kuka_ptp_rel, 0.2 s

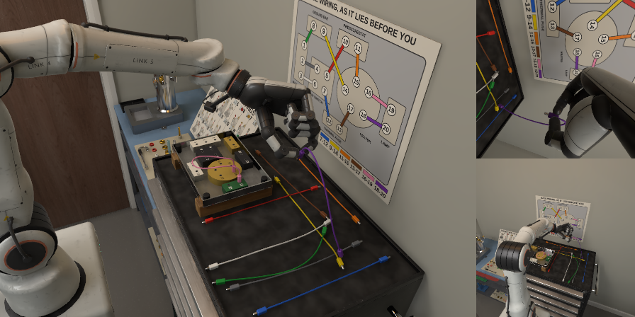R joints -10 1 108 -85 59 9, 643 -112 249, 5 -82 -57, 100 6 0, 0, tips 25 52 155, 26 79 157, 9 64 90, -15 61 80, -31 59 73. Torso joints 527. Base. Camera 238 -651 740, 34 72 -60, 91 -42 0

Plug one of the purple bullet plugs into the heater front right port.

PTP_REL {A1 -3.99, A2 -3.67, A3 6.27, A4 -1.71, A5 -2.24, A6 3.71}
SET_middle({middle_x 0.0, middle_y -0.3, middle_z 1.7})
SET_ring({ring_x 0.0, ring_y -0.5, ring_z 1.6})
SET_little({little_x 0.0, little_y -0.6, little_z 1.6})
